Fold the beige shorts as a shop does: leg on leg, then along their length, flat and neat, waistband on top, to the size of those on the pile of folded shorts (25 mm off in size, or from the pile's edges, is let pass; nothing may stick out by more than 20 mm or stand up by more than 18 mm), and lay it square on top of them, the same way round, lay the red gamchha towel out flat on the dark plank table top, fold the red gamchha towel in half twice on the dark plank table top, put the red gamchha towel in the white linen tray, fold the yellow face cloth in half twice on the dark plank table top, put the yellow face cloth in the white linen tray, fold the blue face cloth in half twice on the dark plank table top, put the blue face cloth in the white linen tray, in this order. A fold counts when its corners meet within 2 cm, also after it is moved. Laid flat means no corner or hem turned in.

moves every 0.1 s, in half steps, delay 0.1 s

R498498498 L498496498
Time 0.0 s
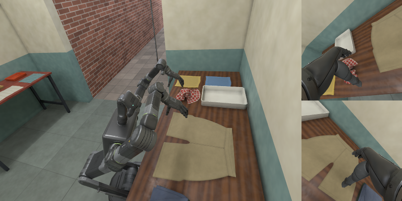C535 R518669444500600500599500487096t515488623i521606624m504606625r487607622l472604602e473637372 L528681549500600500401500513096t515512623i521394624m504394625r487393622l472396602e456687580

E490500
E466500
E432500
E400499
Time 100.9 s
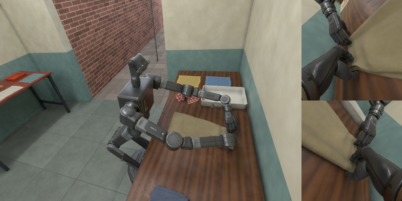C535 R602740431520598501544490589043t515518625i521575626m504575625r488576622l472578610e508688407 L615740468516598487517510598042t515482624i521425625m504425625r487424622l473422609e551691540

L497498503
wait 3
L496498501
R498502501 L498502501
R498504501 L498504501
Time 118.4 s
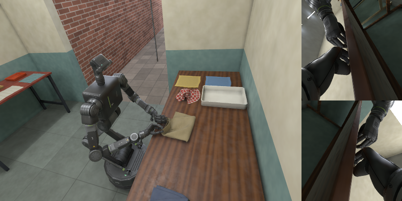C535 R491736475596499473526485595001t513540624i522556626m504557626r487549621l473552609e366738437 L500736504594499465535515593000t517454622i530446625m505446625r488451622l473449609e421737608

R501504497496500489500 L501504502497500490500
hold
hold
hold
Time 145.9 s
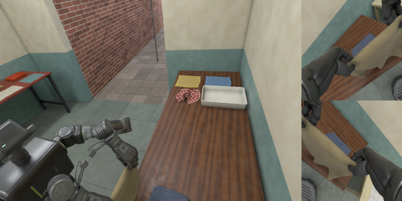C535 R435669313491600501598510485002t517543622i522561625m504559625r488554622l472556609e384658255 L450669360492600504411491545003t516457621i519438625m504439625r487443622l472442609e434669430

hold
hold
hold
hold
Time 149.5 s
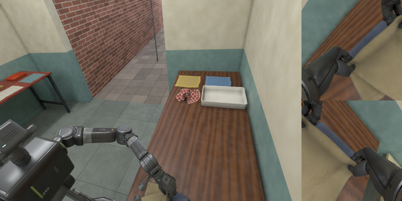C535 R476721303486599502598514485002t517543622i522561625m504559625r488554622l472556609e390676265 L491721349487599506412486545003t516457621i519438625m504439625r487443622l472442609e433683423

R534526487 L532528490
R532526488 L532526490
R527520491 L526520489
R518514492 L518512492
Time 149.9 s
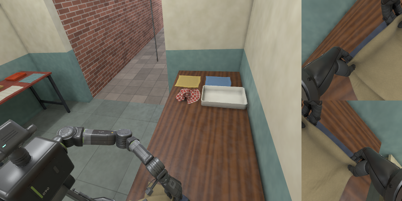C535 R483727300486599502598514485002t517543622i522561625m504559625r488554622l472556609e393678271 L498727347487599506412486545003t516457621i519438625m504439625r487443622l472442609e433684416

R509506495 L510504497
hold
hold
L498498501
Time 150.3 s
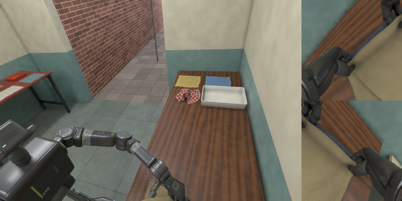C535 R486729299486599502598514485002t517543622i522561625m504559625r488554622l472556609e394678274 L501729346487599506412486545003t516457621i519438625m504439625r487443622l472442609e433684413

hold
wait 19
B501500500
B508500500
B516500500
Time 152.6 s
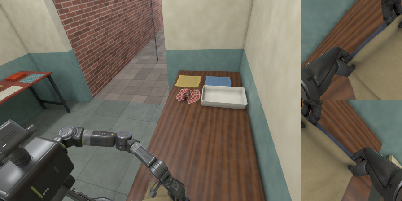C535 R486729299486599502598514484002t517543622i522561625m504559625r488554622l472556609e394678274 L501729346487599506412486545003t516457621i519438625m504439625r487443622l472442609e434684413

B519500500
B513500500
hold
hold
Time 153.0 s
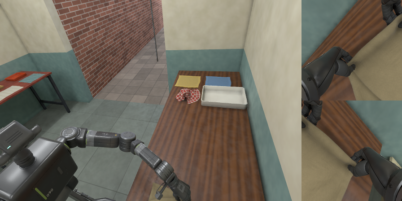C535 R493730297486599502598515485002t517543622i522561625m504559626r488554622l472556609e400678272 L508730344487599506412485545003t516457621i519438625m504439625r487443622l472442609e440684411

hold
hold
hold
hold
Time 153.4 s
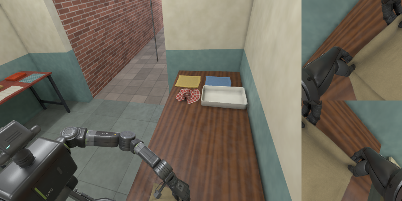C535 R491728298487599502598513484002t517543622i522561625m504559625r488554622l472556609e400678272 L506728345488599506412486545003t516457621i519438625m504439625r487443622l472442609e439684412

hold
hold
hold
hold
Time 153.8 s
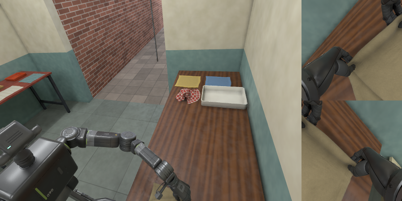C535 R492729297486599502598514484002t517543622i522561625m504559625r488554622l472556609e400678272 L507729344487599506412486545003t516457621i519438625m504439625r487443622l472442609e440684411

R498500501 L499500498
R498502501501500502500 L501502497501500502500
R498506501501502504500 L501504497501502504500
R498508501502502506500 L502506499504502505500
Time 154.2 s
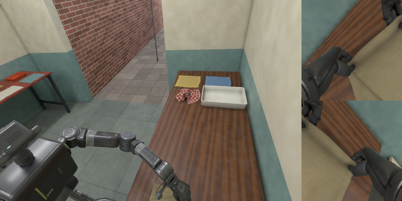C535 R492729297486599502598514484002t517543622i522561625m504559625r488554622l472556609e400678272 L507729344487599506412485545003t516457621i519438625m504439625r487443622l472442609e440684411

R500508500501502508500 L504508499504502505500
R500508500 L503508497504502505500
R498508501502500506500 L503508497
R497508499501502504500 L501506497501500504500
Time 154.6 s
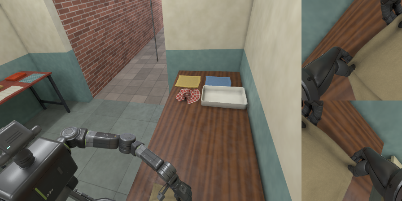C535 R492731297482598503597519483002t517543622i522561625m504559626r488554622l472556609e402678276 L508731344483598509413481546003t516457621i519438625m504439625r487443622l472442609e440683407

R496504501
hold
hold
hold
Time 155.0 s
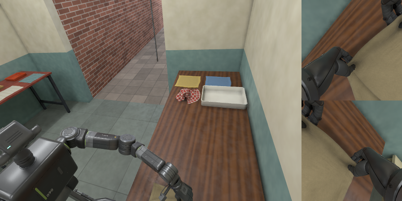C535 R492732298480598504596520483002t517543622i522561625m504559626r488554622l472556609e402678278 L509732344482598509413479546003t516457621i519438625m504439625r487443622l472442609e440683405

R499502498 L500498500t503477489i501519493m500508497
R504502499t501518491i499484494m501492496r500501499l500501500 L504498499t502480490i501518493
R506500498t499500499i499495498m500500498r500507500l500507500 L507498496t501487494i500513495m500505498r500499500l500498500
R508498498t498491502i499499500m500501500r500506500l500506500 L510498492t499501500i499506498m501502499r500496500l500495500
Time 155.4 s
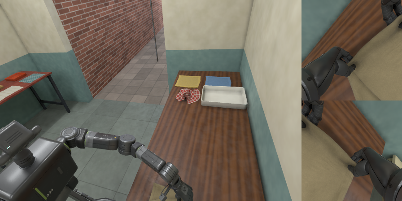C535 R493732297480598504596521483003t517543622i522561626m504560625r488555622l472556609e403678279 L509732344481598509413479546003t517457622i521438626m504439625r487443622l472442609e440683404

R510498497499498498500t497484502i499506500m500507500r500509500l500507500 L510498492499500498500t498516503i500495500m500494501r500492499l500491500
R510498497t498488502i500503500m500503500r500503500 L508496493499500496500t498511502i500499500m500498500r500495499l500495500
R508496498499500496500t498485501i500508500m500507500r500507500l500508500 L504496494t499515501i501492500m500493500r500492500l500492500
R504496499t499491501i500502500m500502500r500503500l500505500 L503496497499500496500t499508501i500498500m500499500r500497500l500497500
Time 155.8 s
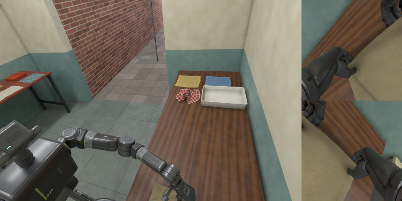C535 R495732297480598503597520483021t515529624i521565626m504565625r488564622l472565609e404677282 L512732342483598509413480546018t515469624i521436625m504436625r487436621l472434609e440682401

R502496499501500496500t499488500i500506500m500506500r500508500l500508500 L501496497499500496500t500512500i500494500m500494500r500493500l500493500
R502496499500500494500t500493500i500502500m500502500r500503500l500504500 L501496497499500496500t500506500i500498500m500497500r500497500l500497500
Rt501490499i500507500m500507500r500507500l500507500 L499498498498500494500t500506500i500493500m500492500r500492500l500492500
R499496498498500494500t501500500i500503500m500503500r500503500l500503500 L500498500498500494500t500499500i500497500m500497500r500497500l500497500
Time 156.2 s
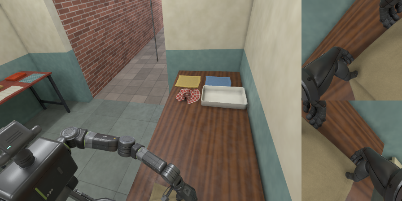C535 R497732297483599503597517483039t514517624i521570626m504570625r488571622l472573609e404677282 L513732341485599508413483546035t515480624i521430625m504430625r487430622l472428609e440682401

R497496499498500494500t501499500i500507500m500508500r500508500l500507500 L498496501498500494500t501504500i500493500m500493500r500493500l501493500
R498496501498500494500t500502500i500504500m500504500r500504500l500504500 L497494499496500495500t501501500i500497500m500498500r500497500l501498500
R496498499500500494500t500495500i500508500m500508500r500508499l501506500 L496496499496500495500t500507500i500493500m500493500r500493500l500493500
R496494499499500492500t500494500i500507500m500507500r500507500l500507500 L496492501496500493500t500508500i500492500m500492500r500492500l500493500
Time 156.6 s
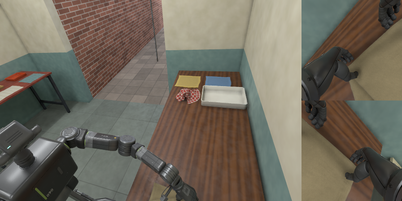C535 R497732297487599502598513483047t515515624i521577626m504578625r487578622l472580610e403678280 L513732341489599506412487546044t515483624i521424625m504424625r487423622l473421609e440683403

R493480498498500488500t500495500r500505500 L495478504494500489500l500493500
R491462499497500484500 L491462505493500485500
R487448498497500484500 L489446510493500485500
R484440497498500488500 L487440511494502489500l500501500
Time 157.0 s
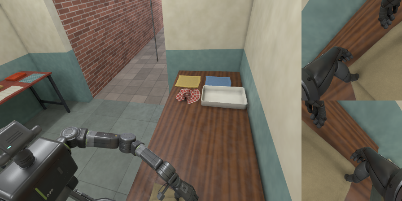C535 R497727296495600501598505483059t515510624i521584626m504584625r487584622l472586610e400679273 L513727342496600502412496547059t515490624i521416625m504416625r487416622l472413609e440684409

R482444495499498492500 L486442515496502493500
R480450496501496497500t500501500i500499500m500499500r500499500l500499500e489478472 L485450518t500499500i500501500m500501500r500501500
R475454495502496499500 L483454525500502500500
R469454495500494500500t500502500i500498500m500498500r500498500l500499500 L478456530501504502500t500498500i500502500m500502500r500502500l500501500e501480535
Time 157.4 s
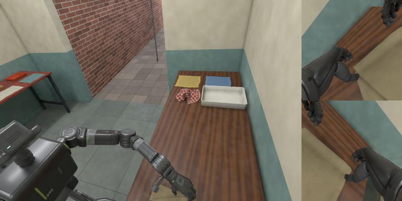C535 R493717296500600500599500484058t515510624i521583626m504584625r487584622l472586610e398676266 L510717345501600500412501547058t515490624i521417625m504416625r487416622l472414610e440683417

R463460495500492500500t500505500m500499500r500499500l500499500 L474458538500506500500t500495500i500502500m500501500
R458460495500492500500t500502500m500498500r500498500 L472460543500506500500t500498500i500502500m500502500r500502500
R454464494501490502500t500504500i500498500l500498500 L469462546500508500500t500494500i500503500l500501500
R454468494501490502500t501509499i500495499m500497499r500498500l500498500 L469468548501508502500t500499500i500502500m500502500r500502500
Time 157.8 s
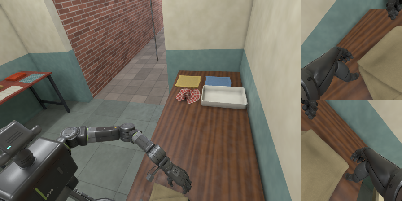C535 R486710295500600500599500489053t515513624i521582626m504582625r488582622l472584610e394673259 L506709352501600500414501551053t515487624i521419625m504418625r487418622l472416610e439680425

R458476495500490500500t500501500i500499500m500499500 L472476543501506502500t500496500i500502500l500502500
R469482495500492500500t500497500m500499500 L477484533501504502500t500502500i500501500
R482490497i500501500 L487490517i500499500
R491494499 L494494506500502500500t500502500i500499500
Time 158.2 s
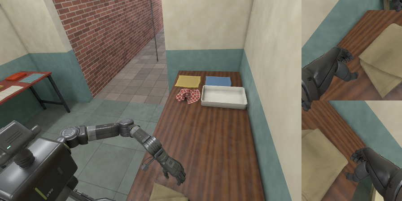C535 R479705294500600500600500495050t515515624i521580626m504580625r488580622l472583610e389672253 L501705360500600500416500554049t515485624i521421625m504420625r487419622l473418610e437679435

hold
L498498501
hold
R494498500498496501500
R489498499499490503500
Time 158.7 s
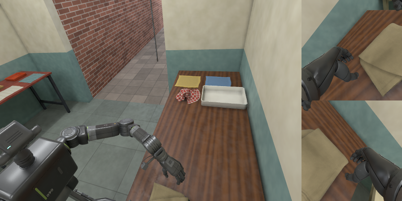C535 R479705294500600500600500495051t515514624i521580625m504580625r488580622l472583610e389672252 L501705361500600500416500554051t515486624i521420625m504420625r487420622l473418610e437679436

R480498498497480505500
R472498497498470507500
R466500498499462509500
R466500498499462509500
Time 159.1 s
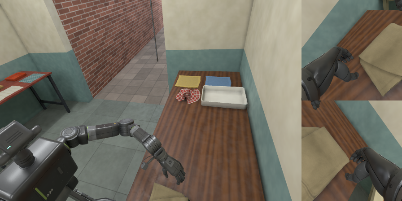C535 R476705294497600499600503508051t515514624i521580625m504580625r488580622l472583610e388672250 L501705361500600500416500554051t515486624i521420625m504420625r487420622l473418610e437679436

R466500500499464509500e490494489
R466500500497466509500
R466500500499466509500
R467500502498468507500
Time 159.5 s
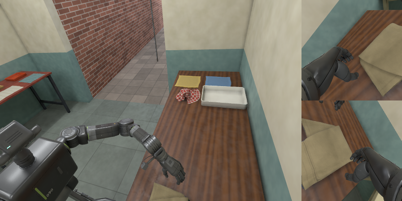C535 R469706293491600496594510532051t515514624i521580625m504580625r488580622l472583610e385671248 L501705361500600500416500554051t515486624i521420625m504420625r487420622l473418610e437679436

R469502502498470507500
R469502502498472507500
R469504502498472507500
R470502504498474507500
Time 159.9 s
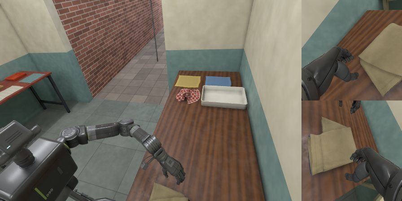C535 R463706294488599492585515551051t515514624i521580625m504580625r488580622l472583610e384672246 L501705361500600500416500554051t515486624i521420625m504420625r487420622l473418610e437679436

R470504505498474507500
R470504505498476507500
R470504505499478504500
R470504505499480504500
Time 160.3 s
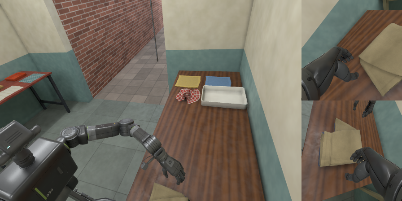C535 R458708294485598488574519565051t515514624i521580625m504580625r488580622l472583610e383673245 L501705361500600500416500554051t515486624i521420625m504420625r487420622l473418610e437679436

R470506505499482504500
R470508505499482504500
R472508505499484504500
R472508505499486504500
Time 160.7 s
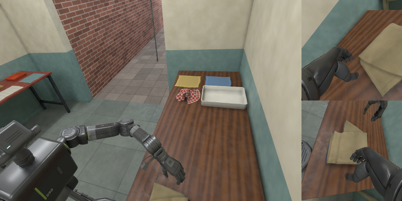C535 R452709295484598486564521574051t515514624i521580625m504580625r488580622l472583610e381674244 L501705361500600500416500554051t515486624i521420625m504420625r487420622l473418610e437679436

R473508507499488503500
R473508507499490503500
R473510507499492503500
R473510507499492503500
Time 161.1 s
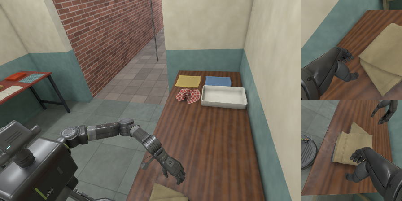C535 R447711296483597483557523579051t515514624i521580625m504580625r488580622l472583610e380675243 L501705361500600500416500554051t515486624i521420625m504420625r487420622l473418610e437679436

R473512509e491502492
R473510509501496502500
R473516509
R475526508
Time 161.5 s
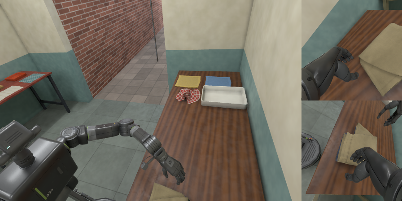C535 R442713298483597482553524581051t515514624i521580625m504580625r488580622l472583610e378676242 L501705361500600500416500554051t515486624i521420625m504420625r487420622l473418610e437679436

R476542510
R476554512
R480558511
R483548507
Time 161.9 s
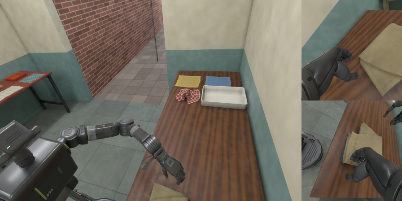C535 R438721300482597482553524581051t515514624i521580625m504580625r488580622l472583610e375680240 L501705361500600500416500554051t515486624i521420625m504420625r487420622l473418610e437679436

R489532506
hold
hold
hold
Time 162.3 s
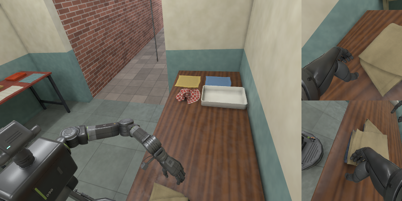C535 R436729301482597482553524581051t515514624i521580625m504580625r488580622l472583610e374684240 L501705361500600500416500554051t515486624i521420625m504420625r487420622l473418610e437679436

R498498501
R497500499
R497504499
R495506497
R496506499
R497504499
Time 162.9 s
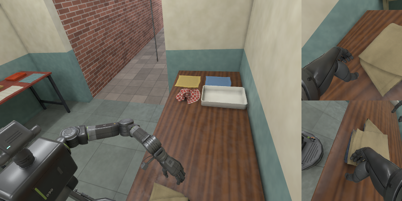C535 R435729301482597482553524581051t515514624i521580625m504580625r488580622l472583610e373684240 L501705361500600500416500554051t515486624i521420625m504420625r487420622l473418610e437679436

R497504499
R497504499
R497504499
hold
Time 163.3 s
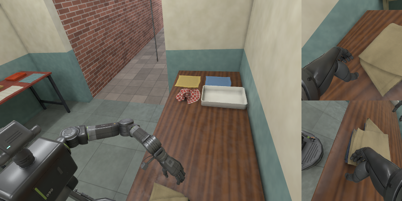C535 R435730301483597483553524581051t515514624i521580625m504580625r488580622l472583610e373685240 L501705361500600500416500554051t515486624i521420625m504420625r487420622l473418610e437679436

R497504499
hold
R495504497m500501501
R495504497
R495506497r500500499
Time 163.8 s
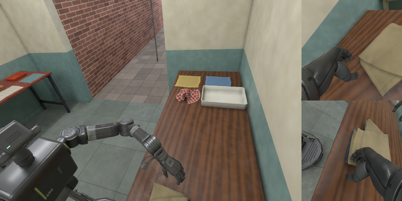C535 R435731301483597483553524582051t515514624i521580625m504579625r488580622l472583610e373685240 L501705361500600500416500554051t515486624i521420625m504420625r487420622l473418610e437679436

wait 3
Rr500500501
Rm500502501
hold
hold
R497492497
R497474497
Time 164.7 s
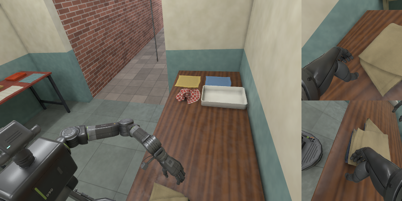C535 R435731301483597483553523582051t515514624i521580625m504579625r488580622l472583610e372685240 L501705361500600500416500554051t515486624i521420625m504420625r487420622l473418610e437679435

R497454499
R498440501
R498440501499502498500m500499499
R500448500501504497500
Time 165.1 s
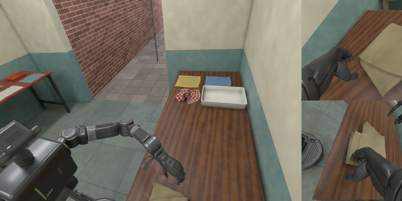C535 R435722300483597483553524581052t515514624i521580625m504581626r488580622l472583610e373682240 L501705361500600500416500554051t515486624i521420625m504420625r487420622l473418610e437679436

R501454497501508497500
R505456496503510497500
R509458495503514495500
R511460494504518492500
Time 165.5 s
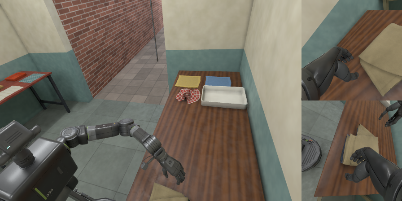C535 R436713300484598485558522579051t515514624i521580625m504580625r488580622l472583610e374678239 L501705361500600500416500554051t515486624i521420625m504420625r487420622l473418610e437679436

R512464492505522490500
R514468491505524490500
R518472490507528489500
R520474491506530487500
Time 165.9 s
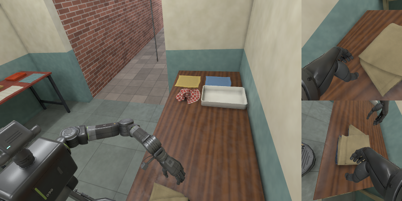C535 R439707299488599490570515570051t515514624i521580625m504580625r488580622l472583610e372676237 L501705361500600500416500554051t515486624i521420625m504420625r487420622l473418610e437679436

R522480489508534487500e486492490
R522484489508534485500
R518490490508530487500
R513494494505522490500
